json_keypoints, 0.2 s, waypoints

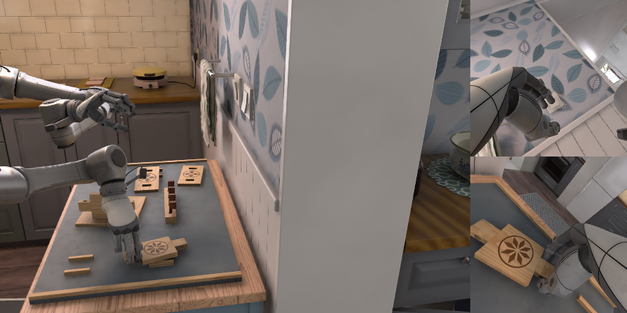R 670 -308 863, 0 0 -100, 40 -92 0, 35, tips 14 25 134, 26 76 135, 7 76 135, -11 44 71. L 637 -79 1138, 85 -23 -47, -45 13 -88, 34, tips 14 -26 134, 25 -76 135, 7 -76 135, -11 -43 72. Base. Camera 893 -1191 1467, 4 93 -37, 100 -4 0
{"right": {"points": [670.3, -307.8, 983.4, 658.9, -282.5, 863.4, 680.8, -333.1, 863.3], "thumb": [14.4, 25.0, 134.3], "index": [26.1, 76.3, 135.2], "middle": [6.8, 76.4, 135.1], "ring": [-10.9, 43.6, 71.4]}, "left": {"points": [534.5, -51.8, 1194.7, 624.5, -75.9, 1114.5, 648.9, -82.7, 1162.0], "thumb": [14.5, -25.7, 134.4], "index": [25.5, -75.7, 135.1], "middle": [6.8, -75.8, 135.0], "ring": [-10.9, -43.4, 71.6]}, "base": [0.0, 0.0, 0.000]}

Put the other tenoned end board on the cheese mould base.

{"right": {"points": [669.9, -307.4, 978.6, 661.1, -287.3, 858.6, 678.6, -327.5, 858.6], "thumb": [15.4, 29.0, 134.3], "index": [26.1, 69.8, 135.2], "middle": [6.8, 69.6, 135.1], "ring": [-10.8, 43.5, 71.1]}, "left": {"points": [533.9, -50.8, 1194.4, 623.5, -74.9, 1113.7, 648.2, -81.8, 1161.1], "thumb": [14.3, -25.6, 134.4], "index": [25.4, -75.3, 135.2], "middle": [6.7, -75.4, 135.1], "ring": [-10.9, -43.4, 70.9]}, "base": [0.6, 0.2, -0.001]}
